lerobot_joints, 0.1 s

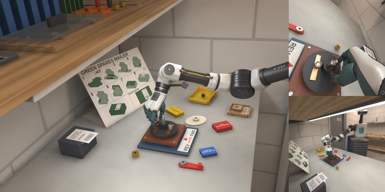R joints 41 42 61 66 -84 -55, 541 -491 935, 4 4 -100, 78 62 6, 16, tips 15 25 124, 15 69 125, 7 44 67, -10 40 61, -21 39 55. Torso joints 377. Base. Camera 795 572 1620, -17 -88 -45, -97 23 -8
{"j1.pos": 40.5, "j2.pos": 42.3, "j3.pos": 61.4, "j4.pos": 66.5, "j5.pos": -83.9, "j6.pos": -54.7, "grip.pos": 17, "thumb_x.pos": 14.7, "thumb_y.pos": 25.1, "thumb_z.pos": 124.3, "index_x.pos": 14.9, "index_y.pos": 68.9, "index_z.pos": 125.2, "middle_x.pos": 6.7, "middle_y.pos": 43.8, "middle_z.pos": 66.9, "ring_x.pos": -9.9, "ring_y.pos": 40.1, "ring_z.pos": 61.0, "little_x.pos": -21.4, "little_y.pos": 39.2, "little_z.pos": 55.1, "t1.pos": 376.7, "forward.pos": 0.0, "left.pos": 0.0, "turn_left.pos": 0.0}

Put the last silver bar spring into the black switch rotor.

{"j1.pos": 40.5, "j2.pos": 42.3, "j3.pos": 61.4, "j4.pos": 66.5, "j5.pos": -83.9, "j6.pos": -54.7, "grip.pos": 16, "thumb_x.pos": 14.8, "thumb_y.pos": 24.8, "thumb_z.pos": 124.3, "index_x.pos": 14.8, "index_y.pos": 69.2, "index_z.pos": 125.1, "middle_x.pos": 6.7, "middle_y.pos": 43.5, "middle_z.pos": 72.5, "ring_x.pos": -9.9, "ring_y.pos": 39.7, "ring_z.pos": 62.5, "little_x.pos": -20.6, "little_y.pos": 38.8, "little_z.pos": 56.8, "t1.pos": 376.7, "forward.pos": 0.1, "left.pos": 0.0, "turn_left.pos": 0.0}
